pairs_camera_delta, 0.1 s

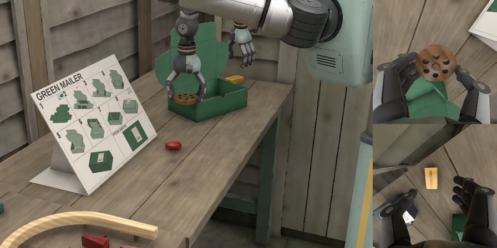R 223 -275 2164, -1 85 53, 64 41 -65, 76, tips 0 -47 145, 23 46 146, 0 46 147, -23 45 146. L 0 -97 1721, -1 92 38, -100 0 -3, 77, tips 0 50 145, 23 -42 147, 0 -46 147, -23 -37 147. Base. Camera 702, 1 -92 -39

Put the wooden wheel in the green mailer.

R: position x=+0 y=+0 z=+0 grip=+1 thumb thumb_x=+0 thumb_y=-1 thumb_z=-1 index index_x=+0 index_y=+0 index_z=+0 middle middle_x=+0 middle_y=+1 middle_z=+0 ring ring_x=+0 ring_y=+0 ring_z=+0 | L: position x=+11 y=-23 z=+48 rotation rx=+0.3 ry=+0.0 rz=+0.1 grip=-15 thumb thumb_x=+0 thumb_y=-22 thumb_z=-2 index index_x=+0 index_y=+13 index_z=-1 middle middle_x=+0 middle_y=+13 middle_z=+0 ring ring_x=+0 ring_y=+12 ring_z=-1 | base forward=+0 left=+0 turn_left=+0.0
